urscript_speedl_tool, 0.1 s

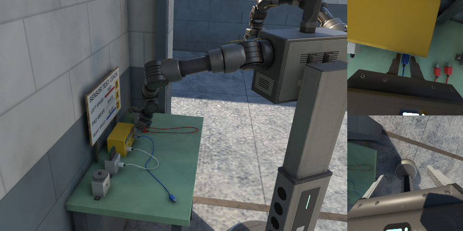R 484 433 1790, 0 100 0, 93 0 36, 110. L -180 824 1423, -40 91 6, 15 0 99, 26. Camera 869, 1 44 90, 100 -3 0

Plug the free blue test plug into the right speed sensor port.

speedl(in_tool([0.000, 0.000, 0.000, 0.00, 0.00, 0.00]), a=5) # right
rq_move(0) # right
speedl(in_tool([-0.019, -0.024, -0.058, 0.03, -0.05, -0.03]), a=5) # left
rq_move(196) # left
